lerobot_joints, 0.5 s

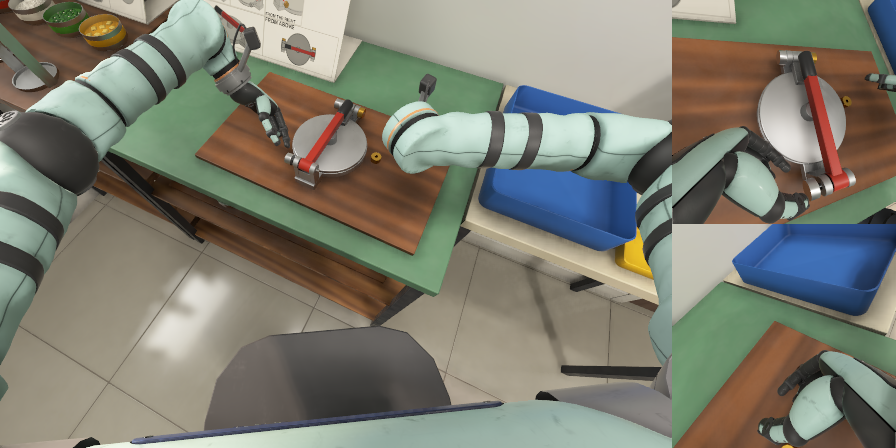R joints 70 54 -72 117 76 -114 -113, 539 -179 59, 78 26 -57, -18 -78 -60, 18, tips 13 18 105, 13 60 105, 5 37 62. L joints 80 30 -60 48 144 -109 68, 540 60 78, -84 -34 -42, -53 33 78, 17, tips 13 -19 104, 13 -60 105, 5 -37 62. Torso joints 204. Base. Head -5 54. Camera 154 -7 503, 43 -5 -90, -8 -100 1
{"right_j1.pos": 70.3, "right_j2.pos": 54.0, "right_j3.pos": -71.8, "right_j4.pos": 117.0, "right_j5.pos": 75.9, "right_j6.pos": -114.1, "right_j7.pos": -113.1, "right_grip.pos": 23, "right_thumb_x.pos": 12.9, "right_thumb_y.pos": 17.7, "right_thumb_z.pos": 104.8, "right_index_x.pos": 13.2, "right_index_y.pos": 60.4, "right_index_z.pos": 105.0, "right_middle_x.pos": 5.4, "right_middle_y.pos": 36.7, "right_middle_z.pos": 62.1, "left_j1.pos": 80.3, "left_j2.pos": 30.1, "left_j3.pos": -59.9, "left_j4.pos": 47.6, "left_j5.pos": 144.4, "left_j6.pos": -109.3, "left_j7.pos": 67.5, "left_grip.pos": 21, "left_thumb_x.pos": 12.8, "left_thumb_y.pos": -18.6, "left_thumb_z.pos": 104.4, "left_index_x.pos": 12.8, "left_index_y.pos": -60.2, "left_index_z.pos": 105.4, "left_middle_x.pos": 5.3, "left_middle_y.pos": -36.5, "left_middle_z.pos": 61.9, "t1.pos": 203.7, "forward.pos": 0.0, "left.pos": 0.0, "turn_left.pos": 0.0, "pan.pos": -4.9, "tilt.pos": 54.2}

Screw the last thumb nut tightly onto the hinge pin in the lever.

{"right_j1.pos": 71.9, "right_j2.pos": 55.0, "right_j3.pos": -79.9, "right_j4.pos": 123.9, "right_j5.pos": 63.9, "right_j6.pos": -116.5, "right_j7.pos": -134.7, "right_grip.pos": 23, "right_thumb_x.pos": 13.0, "right_thumb_y.pos": 17.7, "right_thumb_z.pos": 104.8, "right_index_x.pos": 13.1, "right_index_y.pos": 60.4, "right_index_z.pos": 104.9, "right_middle_x.pos": 5.3, "right_middle_y.pos": 36.7, "right_middle_z.pos": 61.9, "left_j1.pos": 80.3, "left_j2.pos": 30.1, "left_j3.pos": -59.9, "left_j4.pos": 47.5, "left_j5.pos": 144.4, "left_j6.pos": -109.3, "left_j7.pos": 67.5, "left_grip.pos": 21, "left_thumb_x.pos": 12.9, "left_thumb_y.pos": -18.5, "left_thumb_z.pos": 104.4, "left_index_x.pos": 12.8, "left_index_y.pos": -59.5, "left_index_z.pos": 105.4, "left_middle_x.pos": 5.3, "left_middle_y.pos": -36.7, "left_middle_z.pos": 62.4, "t1.pos": 203.7, "forward.pos": 0.0, "left.pos": 0.0, "turn_left.pos": 0.0, "pan.pos": -4.9, "tilt.pos": 54.0}
